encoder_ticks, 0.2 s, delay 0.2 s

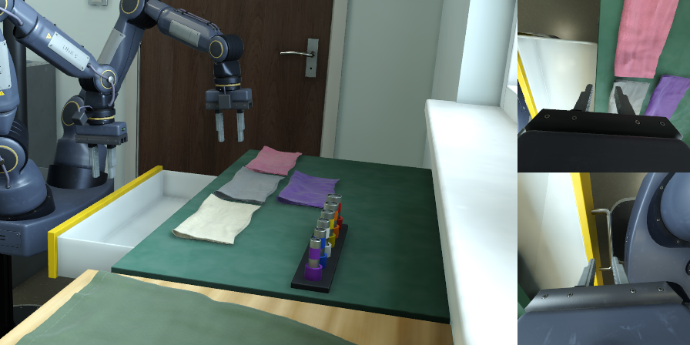R joints -28 7 20 133 -22 55 -27, 240 -69 792, 6 1 -100, -100 0 -6, 30. L joints -23 25 -5 87 -20 69 -65, 495 132 868, 11 0 -99, 99 0 11, 40. Torso joints 313. Base. Camera 912 -1481 1206, -20 95 -25, 97 22 6
1728,2128,2270,3564,1793,2670,1737,30,1784,2337,1986,3033,1821,2838,1304,40,313,0,0,2048

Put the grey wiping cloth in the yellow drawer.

1779,2166,2234,3436,1787,2739,1634,33,1782,2383,1993,2977,1834,2865,1306,40,313,0,0,2048
